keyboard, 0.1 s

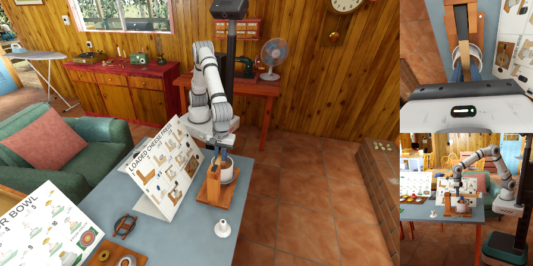R 65 602 666, 0 100 0, -94 0 34, 17. Base. Camera 789, -2 58 82, 100 4 0

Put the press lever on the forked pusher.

> f1 z13
